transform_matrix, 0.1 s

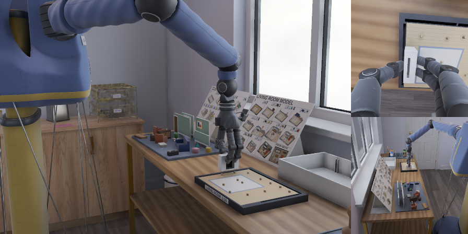R 674 -481 93, 1 -3 -100, 21 -98 3, 21, tips 0 -22 176, 15 21 178, -15 21 178. Base. Camera 196 -1858 508, 19 96 -18, 98 -20 -2
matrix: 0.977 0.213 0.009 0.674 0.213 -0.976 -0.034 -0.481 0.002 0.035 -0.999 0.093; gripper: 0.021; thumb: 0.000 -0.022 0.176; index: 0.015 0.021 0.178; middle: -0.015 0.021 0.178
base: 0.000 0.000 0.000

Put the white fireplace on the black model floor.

matrix: 0.977 0.213 0.009 0.672 0.213 -0.976 -0.033 -0.483 0.002 0.035 -0.999 0.090; gripper: 0.006; thumb: 0.000 -0.010 0.171; index: 0.015 0.011 0.174; middle: -0.015 0.011 0.174
